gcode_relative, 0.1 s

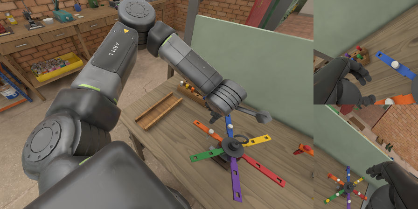R 415 -288 509, 0 0 -100, 100 0 0, 96, tips 15 -12 123, 21 106 124, 4 106 125, -13 107 122, -28 104 102. L 429 108 157, -4 4 -100, -98 -22 3, 27, tips 15 -25 125, 24 -67 125, 6 -68 125, -10 -41 60, -22 -40 55. Base. Head 45 48. Camera 58 53 587, 45 47 -75, 71 -71 -2

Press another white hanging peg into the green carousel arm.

T1 G91 G1 X0.1 Y0.4 Z0.1
T2 G91 G1 X18.0 Y15.3 Z0.1 A-0.1 B-0.1 C-0.9 S27.5
T2 M100 (index) -1.0 0.1 0.0
T2 M100 (ring) 0.1 0.9 0.8
T2 M100 (little) 0.5 0.7 1.4
